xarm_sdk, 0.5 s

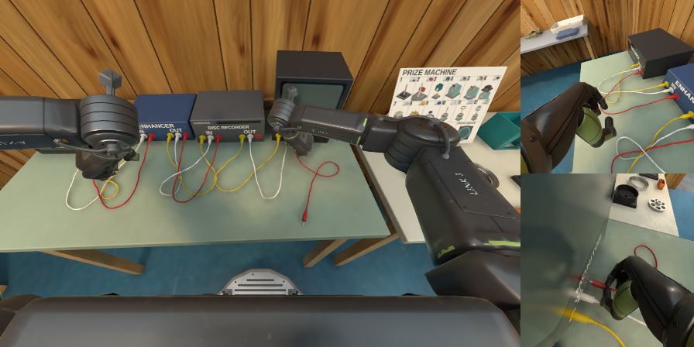R 575 -125 836, 39 18 -90, -14 -96 -25, 0, tips 17 37 106, 19 53 108, 7 45 63, -10 43 57, -22 42 52. L 383 341 980, 40 8 -91, 19 -98 0, 7, tips 18 -31 107, 18 -63 108, 6 -43 74, -10 -40 66, -22 -39 60. Base. Head 0 54. Camera 96 1 1325, 59 0 -81, 0 -100 0
right.set_servo_cartesian([574.7, -124.7, 835.6, -164.3, -20.7, -13.7])
right.set_gripper_position(0)
right.move_thumb(17.1, 36.8, 106.5)
right.move_index(19.1, 52.9, 108.3)
right.move_middle(6.8, 44.6, 63.3)
right.move_ring(-10.1, 42.8, 57.0)
right.move_little(-21.8, 41.6, 51.7)
left.set_servo_cartesian([383.2, 340.7, 979.6, 179.9, -23.8, 11.1])
left.set_gripper_position(64)
left.move_thumb(17.7, -30.8, 106.9)
left.move_index(18.0, -62.7, 107.8)
left.move_middle(5.8, -43.2, 74.0)
left.move_ring(-9.7, -40.2, 65.7)
left.move_little(-21.7, -39.4, 59.8)
base.move(0.0, 0.0, 0.0)
head.move(0.0, 53.9)

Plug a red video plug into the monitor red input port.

right.set_servo_cartesian([580.5, -125.2, 841.1, -163.2, -28.6, -14.5])
right.set_gripper_position(2)
right.move_thumb(18.1, 43.8, 103.5)
right.move_index(20.1, 46.1, 104.3)
right.move_middle(6.8, 44.6, 63.0)
right.move_ring(-10.2, 42.7, 56.5)
right.move_little(-21.8, 41.6, 51.1)
left.set_servo_cartesian([383.1, 340.6, 979.7, 179.9, -23.9, 11.2])
left.set_gripper_position(61)
left.move_thumb(17.7, -31.4, 107.5)
left.move_index(17.4, -62.9, 107.8)
left.move_middle(6.2, -42.9, 73.8)
left.move_ring(-9.7, -40.2, 65.6)
left.move_little(-21.5, -39.4, 59.8)
head.move(-0.1, 53.9)
